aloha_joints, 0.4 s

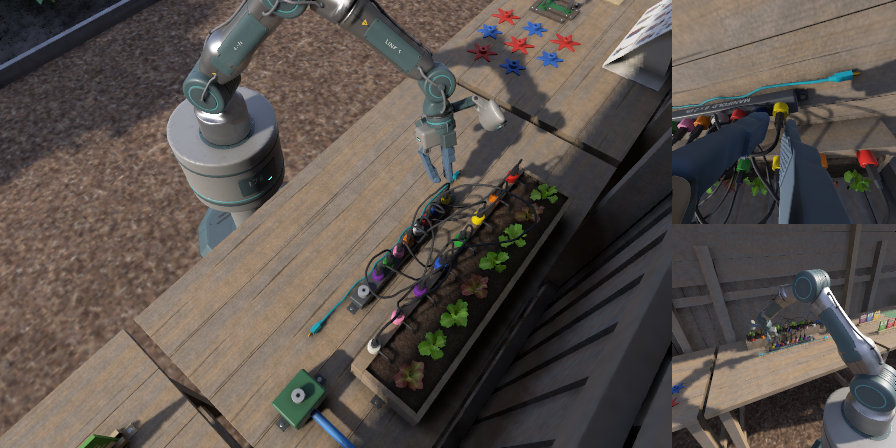R joints -32 34 91 -30 39 77, 645 285 105, 44 -10 -89, 39 92 9, 20. Torso joints 66. Base. Camera 944 -373 987, -38 34 -86, 68 73 -1
[-0.552, 0.586, 1.585, -0.529, 0.689, 1.340, 0.22, 0.066, 0.000, 0.000, 0.000]

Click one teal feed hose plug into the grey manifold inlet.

[-0.479, 0.441, 1.608, -0.184, 0.772, 0.789, 0.53, 0.066, 0.000, 0.000, 0.000]
